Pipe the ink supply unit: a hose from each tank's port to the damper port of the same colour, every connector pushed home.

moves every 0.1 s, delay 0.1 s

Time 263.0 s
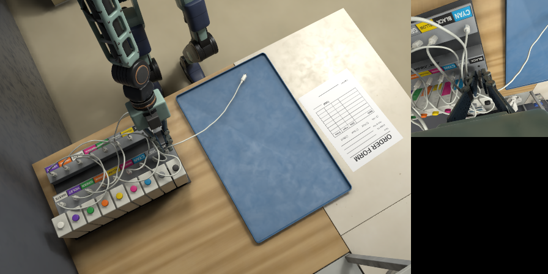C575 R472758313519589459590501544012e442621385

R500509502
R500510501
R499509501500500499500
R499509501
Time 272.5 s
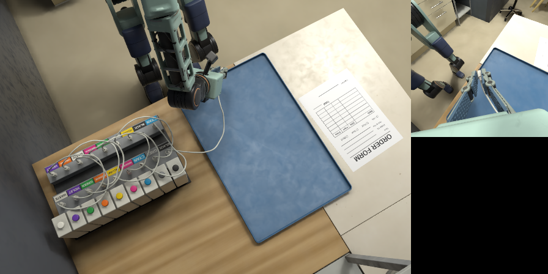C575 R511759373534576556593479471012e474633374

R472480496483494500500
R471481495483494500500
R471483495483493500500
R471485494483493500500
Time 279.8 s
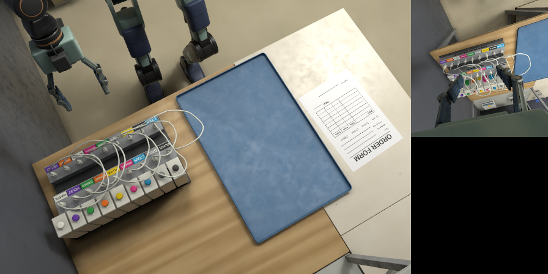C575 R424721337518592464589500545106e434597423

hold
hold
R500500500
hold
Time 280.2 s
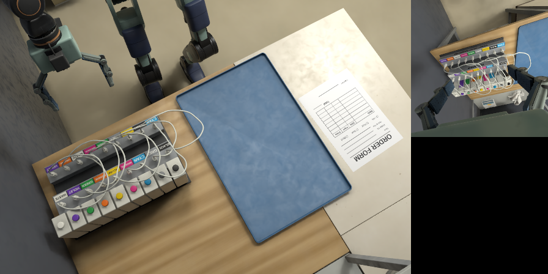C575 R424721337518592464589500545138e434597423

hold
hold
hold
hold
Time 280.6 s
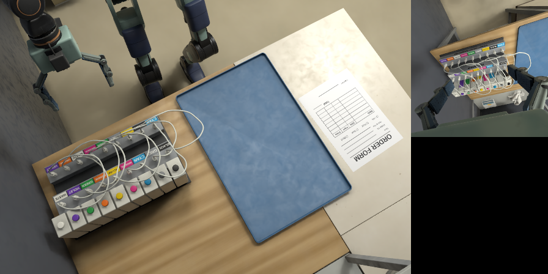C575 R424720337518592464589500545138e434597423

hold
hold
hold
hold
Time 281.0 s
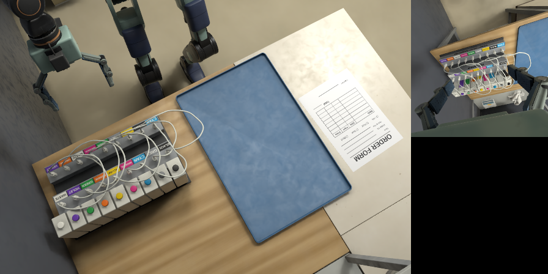C575 R424720337518592464590500545138e434597423

done
